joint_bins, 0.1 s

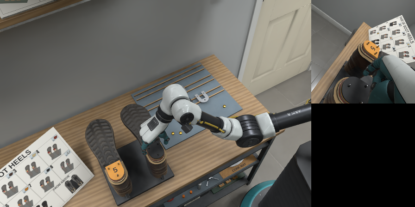R joints 69 3 72 15 -101 -11, 676 -211 1050, -2 5 -100, 95 30 -1, 47, tips 15 4 124, 15 89 125, 6 44 69, -10 41 61, -22 40 55. Torso joints 291. Base. Camera 689 263 1956, -4 -59 -81, -98 17 -7

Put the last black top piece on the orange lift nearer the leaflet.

128 128 128 128 128 128 131 128 128 128 128 128 128 128 128 128 128 128 128 128 128 129 128 128 128 128
